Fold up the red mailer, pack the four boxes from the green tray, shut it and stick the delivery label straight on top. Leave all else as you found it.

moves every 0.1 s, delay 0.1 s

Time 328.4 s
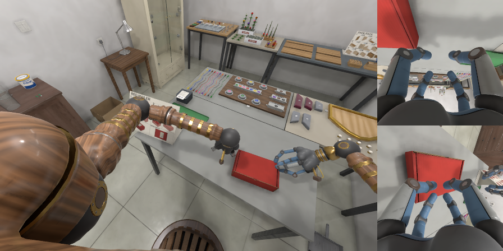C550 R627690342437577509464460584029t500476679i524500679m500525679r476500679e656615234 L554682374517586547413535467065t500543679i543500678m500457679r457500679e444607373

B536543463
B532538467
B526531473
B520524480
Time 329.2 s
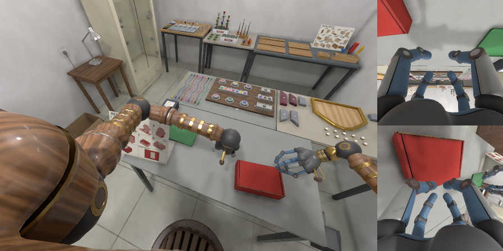C550 R627690341437577509464460584029t500476679i524500679m500525679r476500679e658615231 L554682373517587547413535467065t500543679i543500678m500457679r457500679e443607368

hold
hold
hold
hold
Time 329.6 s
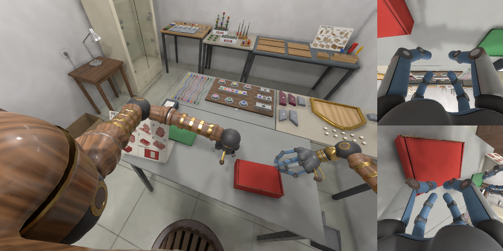C550 R626690342436577509464460584029t500476679i524500679m500525679r476500679e657615234 L554682374517586547412535467065t500543679i543500678m500457679r457500679e442607369

hold
hold
hold
L486497513
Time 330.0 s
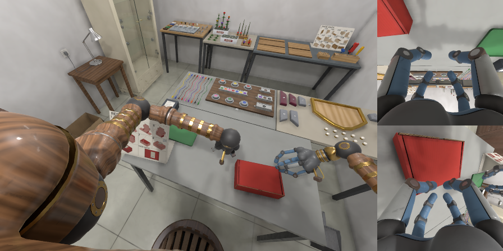C550 R627690342436577509464460584029t500476679i524500679m500525679r476500679e657615233 L554682374517586547412535467065t500543679i543500678m500457679r457500679e442607369

L472495529
L464493536e460485502
L462492537e461483501
L463492538e462483499
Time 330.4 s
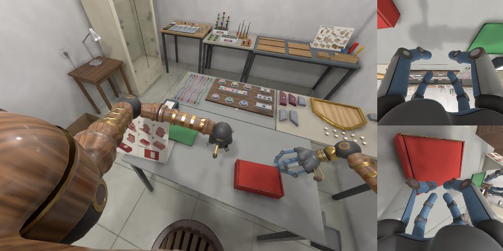C550 R626690342436577509464460584029t500476679i524500679m500525679r476500679e657615233 L542680386517586547412535467065t500543679i543500678m500457679r458500679e426602369

R500499499 L464493537
L464492537
L464492537e468485495
L463492538e471483495
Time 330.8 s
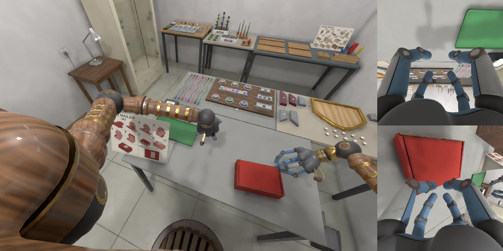C550 R627690342436577509464460584029t500476679i524500679m500525679r476500679e657615233 L527677403517587547412535467065t500543679i543500678m500457679r458500679e410595367

L463493537e473485494
R499499499 L464492537e475487493
L464492537e477487493
R500499499 L464492537e481487494
